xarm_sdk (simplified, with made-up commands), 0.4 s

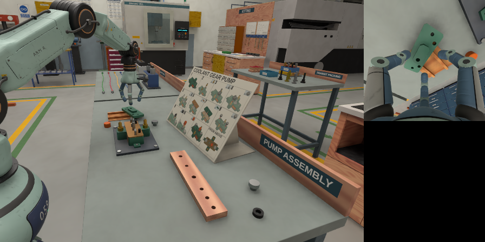R 373 528 90, -1 -1 -100, -95 -30 1, 65, tips 0 -40 147, 35 20 147, -35 20 147. Base. Camera 263 -536 409, 32 87 -38, 94 -33 2
arm.set_servo_cartesian([373.2, 527.6, 89.7, 179.3, -0.4, -72.4])
arm.set_gripper_position(386)
arm.move_thumb(0.0, -40.5, 146.9)
arm.move_index(34.9, 20.2, 146.6)
arm.move_middle(-34.5, 20.2, 146.7)
base.move(0.0, 0.0, 0.0)

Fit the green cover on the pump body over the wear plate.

arm.set_servo_cartesian([376.0, 541.8, 65.6, 179.9, -0.1, -71.3])
arm.set_gripper_position(390)
arm.move_thumb(0.0, -40.3, 147.3)
arm.move_index(34.7, 20.4, 147.1)
arm.move_middle(-34.8, 20.4, 146.8)
base.move(0.1, 0.1, 0.0)
